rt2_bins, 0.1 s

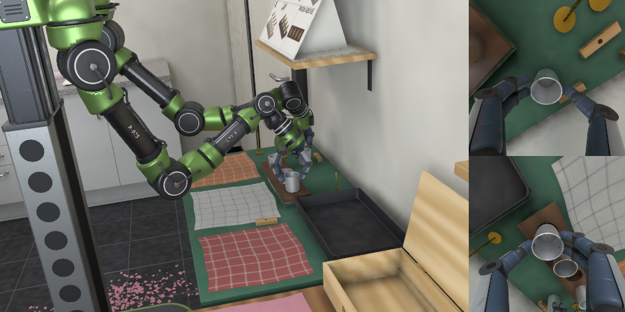R 594 -92 76, 1 0 -100, -91 41 -1, 38, tips 0 -28 145, 12 27 147, -12 27 146. L 708 164 46, 0 0 -100, 71 71 0, 50, tips 0 34 145, 12 -34 147, -12 -33 147. Base. Camera 260 -1405 695, 12 92 -37, 98 -16 -10

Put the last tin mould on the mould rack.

0 128 128 126 128 128 128 207 128 128 128 128 128 128 128 128 128 128 128 128 128 128 128 171 128 127 128 128 129 128 128 129 128 128 128 128
